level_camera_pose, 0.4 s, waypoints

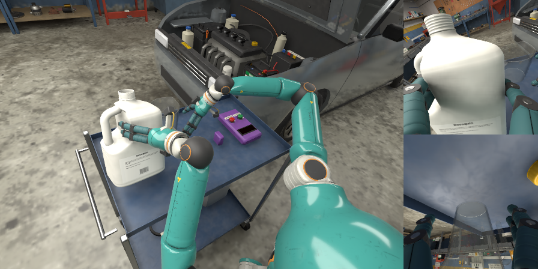R -7 608 677, -57 82 -2, 3 0 -100, 126, tips 0 -75 145, 12 74 146, -12 74 146. L -120 449 457, -63 40 67, 77 40 49, 111, tips 0 65 147, 12 -67 147, -12 -58 149. Camera 676, 7 70 71, 99 -10 0
R498652419443582498503500400126t500500500i500500500m500500500 L470612364437540567577540549111t500500500i500500500m500500500

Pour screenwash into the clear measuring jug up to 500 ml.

R498652419443582498504500400126 L463608374431531565565565539096t500464502i500517503m500523501
